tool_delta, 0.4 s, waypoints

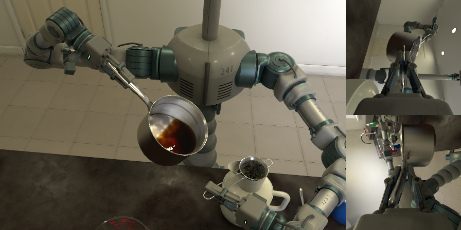R -124 540 679, 75 54 -38, -49 84 24, 17. L 96 697 437, -80 -1 60, 0 -100 -1, 1. Base. Camera 905, 0 71 71, 100 0 0

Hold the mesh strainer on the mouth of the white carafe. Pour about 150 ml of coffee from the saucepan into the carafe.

R461422531486513510483 L500499500500500501499 B500500500
